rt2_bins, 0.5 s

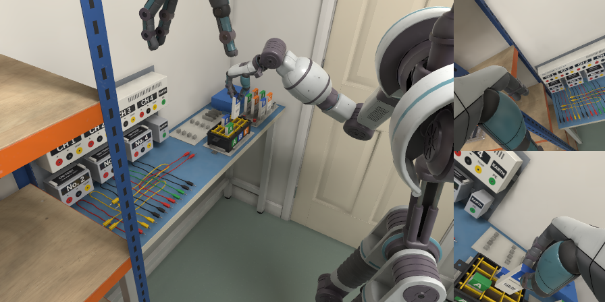R 561 -505 1036, 9 -17 -98, 96 -26 13, 11, tips 21 41 153, 30 71 155, 5 73 154. L 495 151 1452, 0 0 -100, -100 0 0, 119, tips 21 14 152, 30 -130 154, 6 -130 154. Base. Camera 273 730 1651, 20 -79 -58, -96 -28 4

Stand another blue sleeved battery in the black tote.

0 127 125 93 129 133 120 255 128 128 128 128 128 128 128 128 128 128 128 128 128 128 128 0 128 128 128 128 128 128 128 128 128 128 128 128
